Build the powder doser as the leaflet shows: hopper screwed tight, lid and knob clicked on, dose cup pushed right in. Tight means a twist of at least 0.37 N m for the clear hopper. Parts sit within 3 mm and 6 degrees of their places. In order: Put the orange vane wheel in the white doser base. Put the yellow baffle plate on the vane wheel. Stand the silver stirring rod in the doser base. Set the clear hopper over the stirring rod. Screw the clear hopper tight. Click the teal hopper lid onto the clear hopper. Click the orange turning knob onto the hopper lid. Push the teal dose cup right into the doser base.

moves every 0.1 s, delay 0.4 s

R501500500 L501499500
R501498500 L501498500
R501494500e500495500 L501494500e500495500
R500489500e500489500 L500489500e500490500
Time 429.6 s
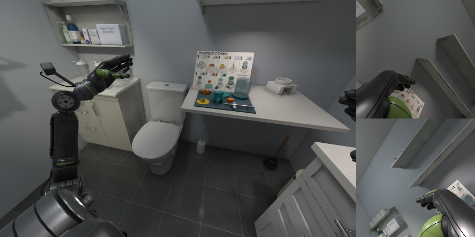C534 R563526285415487551551456574096t515488623i521606624m504606625r487607622l472604602e625562178 L452526369597482516521534408096t515512623i521394624m504394625r487393622l472396602e408609299 E533534

R500485500e500484500 L501484500e500485499
R500481500e500481500 L501480500e500481500
R501476500e500478500 L501476500e499477501
R501474500e500477501 L500474500e498476502
R501476500e500478500 L501476500e499478501
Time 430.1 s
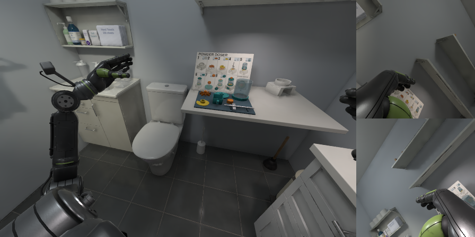C534 R563526285415487551551456574096t515488623i521606624m504606625r487607622l472604602e625562178 L451526369597482516521534408096t515512623i521394624m504394625r487393622l472396602e408609299 E533534

R501480500e500480500 L501479500e500480500
R501480500e500480500 L501480499e500481499
R500479499e500480500 L500479499e500480500
R500479499e500480500 L500479500e500480500
R501481500e500481500 L501481500e501481500
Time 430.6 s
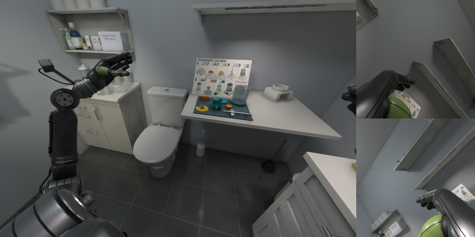C534 R563524285415487551551456574096t515488623i521606624m504606625r487607622l472604602e625562179 L452524369597482516521534408096t515512623i521394624m504394625r487393622l472396602e407608300 E533534

R501480500e500480500 L501480500e500480500
R501479500e500480500 L501479499e500480500
R500480499e500480500 L500480499e500480500
R500480499e500480500 L500479500e500480500
R500480499e500480500 L501479500e501480500
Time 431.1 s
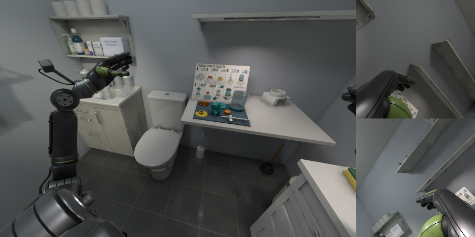C534 R563525285415487551551456574096t515488623i521606624m504606625r487607622l472604602e625562178 L452524369597482516521534408096t515512623i521394624m504394625r487393622l472396602e407608300 E533534

R501479500e500480500 L501479499e501480500
R501479500e500480500 L501480499e500480499
R500478499e500479500 L500478499e499479500
R500479499e500480500 L500478499e500480500
R500480499e500480500 L500479499e501480500
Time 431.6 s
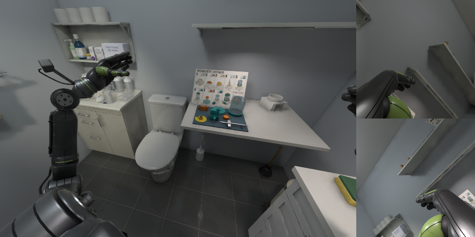C534 R563525285415487551551456574096t515488623i521606624m504606625r487607622l472604602e625562178 L452524369597482516521534408096t515512623i521394624m504394625r487393622l472396602e407608300 E533534

R501480499e500479500 L501479500e501480500
R501480499e500479500 L501479500e500480500
R501480499e500480500 L500480499e500481499
R500483499e500482500 L500483499e502483498
R500488499e500486500 L500488499e503487497
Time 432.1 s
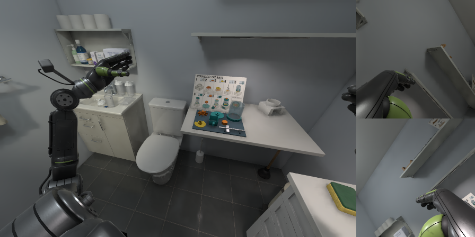C534 R563525285415487551551456574096t515488623i521606624m504606625r487607622l472604602e625562178 L452525369597482516521534408096t515512623i521394624m504394625r487393622l472396602e407609299 E533534

R500494499e500492500 L501494499
hold
L500498498
hold
hold
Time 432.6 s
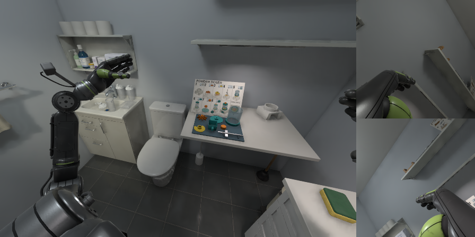C534 R563527285415487551551456574096t515488623i521606624m504606625r487607622l472604602e624562178 L452527369597483516521534408096t515512623i521394624m504394625r487393622l472396602e408609299 E533534

L500498499
Rm500499500
Ri498500500m500485500r500492501l500499501
Ri496500500m500453485r500462496l502480507
Ri495500500m501445465r502437471l505448498
Rm502459453r502447450l507438471
Ri498500500m502483465r502475452l505460452
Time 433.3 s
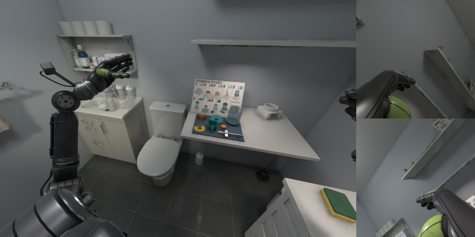C534 R563526285415487551551456574096t515488623i521606624m504606625r487607622l472604602e624561178 L452526369597482516521534408096t515512623i521394624m504394625r487393622l472396602e408608299 E533534

Rr501496473l502487464
Rm501499495l500500483
hold
Rt500511501i500489501m500500499r500500499l500501497 L494499498500498500500
L483499497500495500500
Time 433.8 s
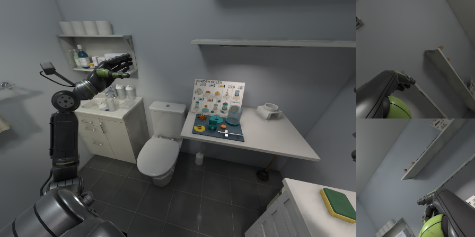C534 R563526285415487551551456574072t515488623i516604624m506545580r489540576l479538578e624561178 L452526369597482516521534408096t515512623i521394624m504394625r487393622l472396602e408608299 E533534

Rt500514501i500487501 L471499495500492500500
Rt500512500i500487500 L461498493500490500500
Ri500493500 L458498492500489500500
Rt500517500i500483500m500500499r500500498l501500499 L462499491500490500500
Rt500504500i500496500m499500500r500500499l501500500 L469499491500492500500
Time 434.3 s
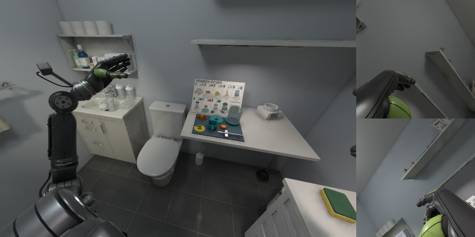C534 R563526285415487551551456574058t515496624i515596625m506544574r490540566l478539560e624561178 L448526368597482519524534409096t515512623i521394624m504394625r487393622l472396602e407609298 E533534

Rt501519498i501480498m500500499r500500499l501500499 L475498492500493500500
Rt500497500i500504500m500500501r500500501l500499500 L484499495500495500500
L493499497
Rm500500501
hold
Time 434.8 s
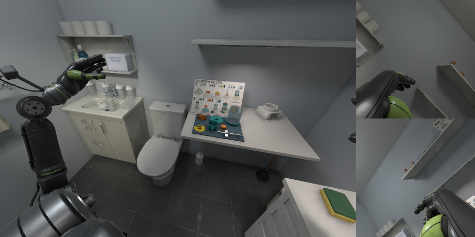C534 R563526285415487551551456574031t515515625i515578626m506544574r490540565l479539559e625561178 L428526365591482536540534415096t515512623i521394624m504394625r487393622l472396602e406611293 E533534

Rl500501500
hold
hold
R501498498 L502497498
hold
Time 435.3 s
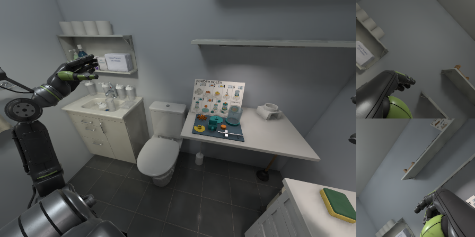C534 R563526285415487551551456574036t515512625i515581626m506544575r490540566l478539559e625561178 L423526364590482540544534417096t515512623i521394624m504394625r487393622l472396602e406611292 E533534

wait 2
R500499500500500501500
R500499501499499504500
R500498503499497508500
R501497507498495514500
R502496512496493521500
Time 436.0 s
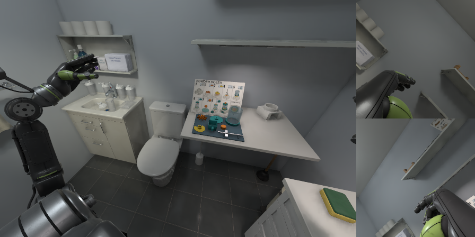C534 R564526285415487551551456574036t515512625i515581626m506544575r490540566l478539559e624561178 L424525364590482540544534417096t515512623i521394624m504394625r487393622l472396602e406611292 E533534

R503498516494492527500
R503500520492490532500
R503504524490489537500e503512536
R503509529489488541500e502513540 L500499499
R502516533487488545500e499517545
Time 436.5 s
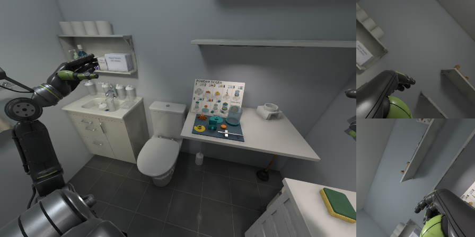C534 R564524289416468544553473581036t515512625i515581626m506544575r490540566l478539559e626564184 L424525364590482540544534417096t515512623i521394624m504394625r487393622l472396602e406611292 E533534

R499524536484488546500e495519547
R495532538482489548500e491521549
R489541538481490548500e486523550
R481550536479491548500e482522549
R473557532477492547500e476523548
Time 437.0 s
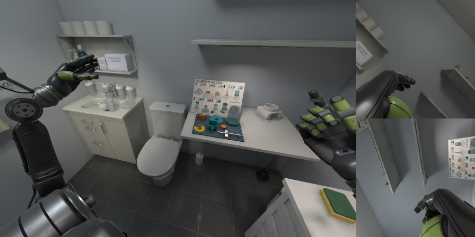C534 R566528304450424541533528590036t515512625i515581626m506544575r490540566l478539559e627572204 L424526364590482540544533417096t515512623i521394624m504394625r487393622l472396602e406611292 E533534

R465560526475494545500e472523546
R458562518475496542500e468521544
R453561509475498538500e466519540
R451557501475500533500e464517536
R450553494475501529500e463515533
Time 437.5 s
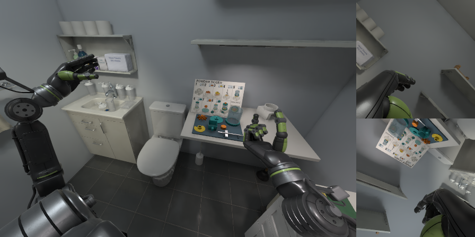C534 R559554325511429570473565571036t515512625i515581626m506544575r490540566l478539560e618584230 L424526364590482540544533417096t515512623i521394624m504394625r487393622l472396602e406611291 E533534

R451546488477502525500e465513528
R454540484480503521500e465511524
R459531481482503516500e469508520
R466525481485502512500e473506515
R473519483488502510500e477505512
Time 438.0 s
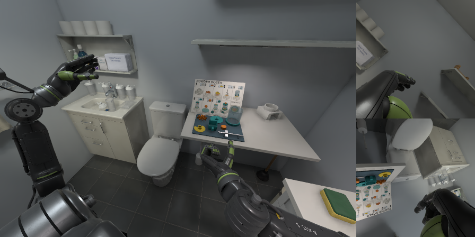C534 R534588329539485591431560540036t515512625i515581626m506544575r490540566l478539560e600595250 L424526363590482540544533417096t515512623i521394624m504394625r487393622l472396602e406611291 E533534

R481513486491502507500e482503509
R488507490494501504500e488502506
R494502495497501502500e493501503
Re497500502
R500499499
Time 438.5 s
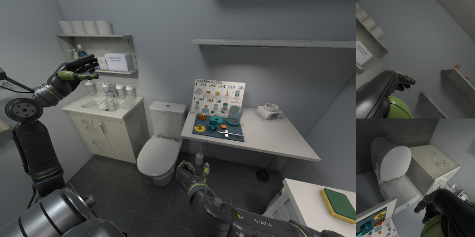C534 R515604320543522588418550527036t515512625i515581626m506544575r490540566l478539559e585599259 L424526363590482540544533417096t515512623i521394624m504394625r487393622l472396602e406611291 E533534

hold
hold
B501500500
B505501501
R501499499 B510502502
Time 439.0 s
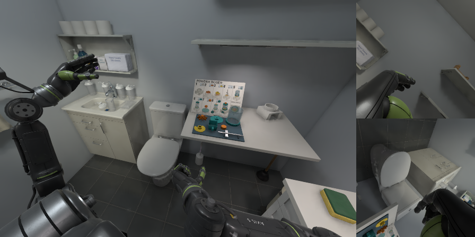C534 R512606318543527586417550526036t515512625i515581626m506544575r490540566l478539559e581600261 L424526363590482540544533417096t515512623i521394624m504394625r487393622l472396602e406611291 E533534

B516503503
B522504503
B529505504
B534506505
B538507506
B542507507
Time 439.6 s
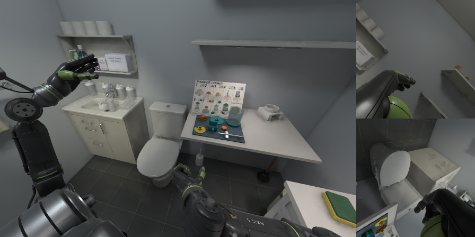C534 R513606318543526586417550527036t515512625i515581626m506544575r490540566l478539559e582600262 L424526364590482540544534417096t515512623i521394624m504394625r487393622l472396602e406611292 E533534

B547508508
B551509509
B554510509
B557510509
B559511509
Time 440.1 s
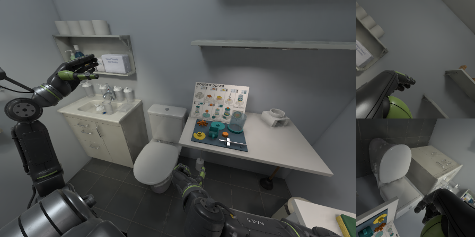C534 R512606318543527586417550526036t515512625i515581626m506544575r490540566l478539559e582600261 L424526363590482540544533417096t515512623i521394624m504394625r487393622l472396602e406611292 E533534

B562511510
B564511510
B564511510
B564512510
B564512511
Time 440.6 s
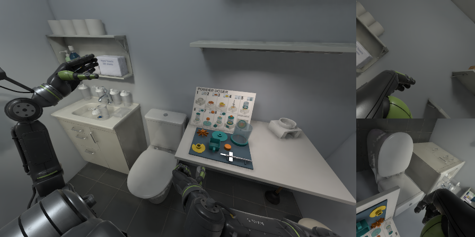C534 R512606318543527586417550526036t515512625i515581626m506544575r490540566l478539559e581600261 L424526363590482540544533417096t515512623i521394624m504394625r487393622l472396602e406611292 E533534

B565512511
B564511510
B561511510
B559511510
B556510509
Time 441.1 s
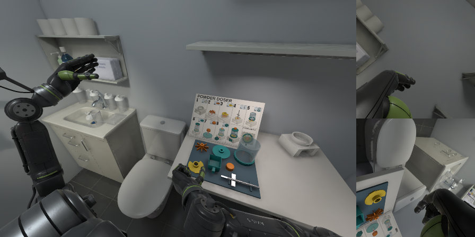C534 R512606318543527586417550526036t515512625i515581626m506544575r490540566l478539559e581600261 L424526363590483540544534417096t515512623i521394624m504394625r487393622l472396602e406611291 E533534

B554509508
B549509508
B546508508
B541507507
B536506506
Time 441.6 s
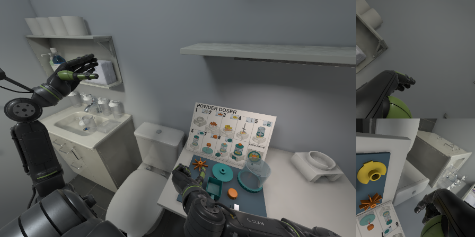C535 R512606318543527586417550526036t515512625i515581626m506544575r490540566l478539559e581600260 L424526363590482540544534417096t515512623i521394624m504394625r487393622l472396602e406611291 E533534

B531506505
B526505504
B521504503
B515502502
B509501502
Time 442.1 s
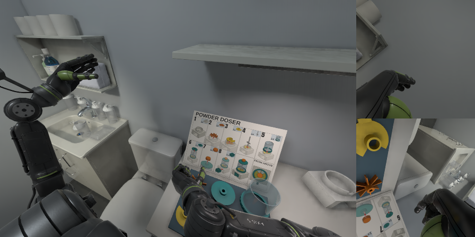C535 R512606318543527586417550526036t515512625i515581626m506544575r490540566l478539559e581600260 L424526363590483540544533417096t515512623i521394624m504394625r487393622l472396602e406611290 E533534

hold
hold
hold
hold
hold
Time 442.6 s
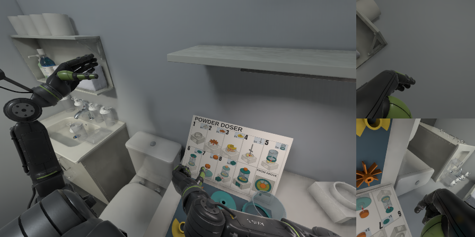C535 R512606317543527586417550526036t515512625i515581626m506544575r490540566l478539559e581600260 L424526363590483540544533417096t515512623i521394624m504394625r487393622l472396602e406611290 E533534

hold
hold
hold
hold
E490504
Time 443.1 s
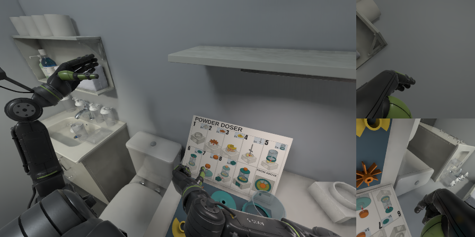C534 R513606318543527586417550526036t515512625i515581626m506544575r490540566l478539559e582600261 L424526363590482540544533417096t515512623i521394624m504394625r487393622l472396602e406611292 E533534

E466515
E432530
E401544
E382552
E380553
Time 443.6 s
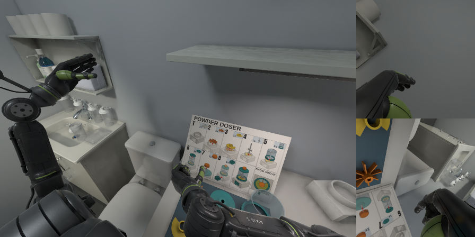C535 R511606318542527587417550525036t515512625i515581626m506544575r490540566l478539559e581600263 L421526362589482542546534418096t515512623i521394624m504394625r487393622l472396602e405611290 E531535

E396546
E428532
hold
hold
hold
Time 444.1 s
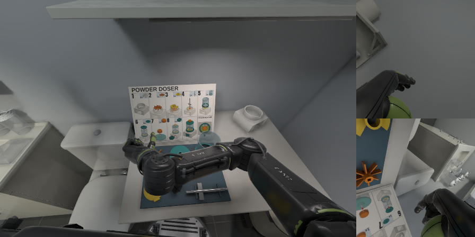C549 R462601313491527596416550479036t515512625i515581626m506544575r490540566l478539559e551594301 L363520305555482582581534453096t515512623i521394624m504394625r487393622l472396602e386606234 E501548

hold
hold
hold
R501500500499500500500
R502503500494498499500
R504507501487497499500
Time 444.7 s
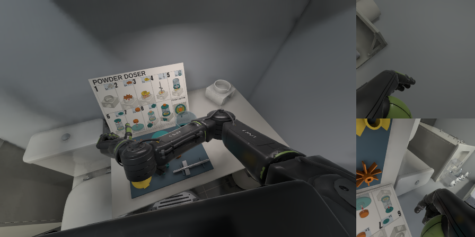C553 R447599306473527593421550463036t515512625i515581626m506544575r490540566l478539559e536593311 L351519279538482591589533469096t515512623i521394624m504394625r487393622l472396602e387604214 E490553

R506512503481496498500
R506515505476494497500
R506518506472492496500
R506520506469492496500
R506520506469493496500
R506519505471493497500
